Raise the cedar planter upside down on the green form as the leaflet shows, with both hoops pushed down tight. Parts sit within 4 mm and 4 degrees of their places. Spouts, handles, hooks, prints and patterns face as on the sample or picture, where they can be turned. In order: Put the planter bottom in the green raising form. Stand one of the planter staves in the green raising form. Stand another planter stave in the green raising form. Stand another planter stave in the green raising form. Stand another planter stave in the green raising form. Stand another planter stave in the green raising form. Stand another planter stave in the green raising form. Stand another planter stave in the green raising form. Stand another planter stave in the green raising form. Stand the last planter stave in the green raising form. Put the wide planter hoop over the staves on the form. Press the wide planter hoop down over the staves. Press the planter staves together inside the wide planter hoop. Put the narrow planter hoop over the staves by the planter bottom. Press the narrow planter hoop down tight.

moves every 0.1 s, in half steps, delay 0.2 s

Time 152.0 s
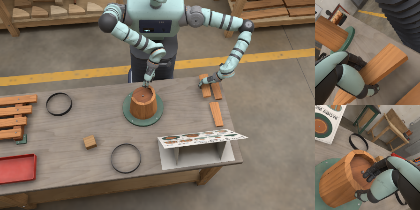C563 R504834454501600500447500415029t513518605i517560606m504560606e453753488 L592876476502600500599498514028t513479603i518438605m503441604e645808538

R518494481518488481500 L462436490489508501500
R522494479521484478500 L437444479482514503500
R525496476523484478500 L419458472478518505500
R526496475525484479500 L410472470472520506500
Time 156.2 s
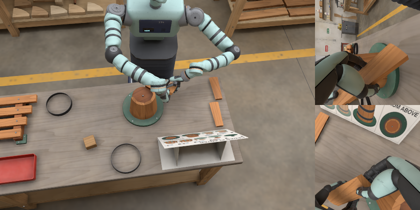C563 R531839442531564571502574433012t513525605i518550606m503550606e457794473 L537854455479584449595504468028t514480603i518438605m503441604e626828507

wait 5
Lt501491498i499508499
L497498503t500497500i500503500m500501500
Lt500501500i500499500m500499500
Lt500501500i500499500m500498500
Lt501501500i500499500m500498500
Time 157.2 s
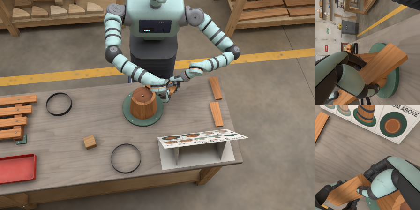C563 R531839442531564571502574433011t513527605i519550605m504550605e457794473 L537854455480584449595504468029t513481604i518437605m503441604e626828507

Lt501502500i500498500m500497500
Lt500506500i500495500m500494500
Lt500514501i500488500m500488501
Lt499514501i500489500m500488501
Lt499509500i500494500
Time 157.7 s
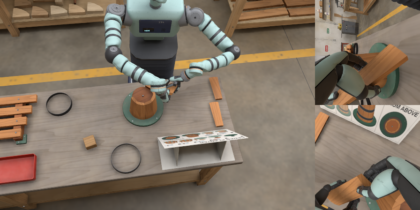C563 R531839442531564571502574432011t513527605i519550605m504550605e457794473 L537854455479584449595504468040t513486604i518432605m503435604e626828507

Lm500496500
Lt500501500
hold
hold
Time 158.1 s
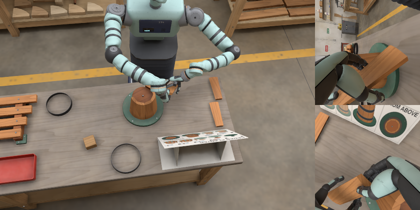C563 R531839442531564571502574432011t513526605i519550605m504550605e457794473 L537854455479584449595504468061t513497605i518424605m503424605e626828507

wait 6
L499494504
L503474515
L512456526
L536462516507496498500
L560478500514490499500
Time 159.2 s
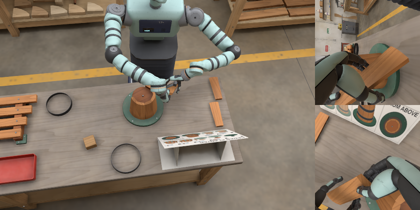C563 R531839442531564571502574432011t513526605i519550605m504550605e457794473 L538850457480584449595504468061t513497605i518424605m503424605e629824508

L576496480520486498500
Rt503517494i498489496m500495498 L584512468523484498500
L585518463521482497500
R496496505498500499500 L585520463521482497500
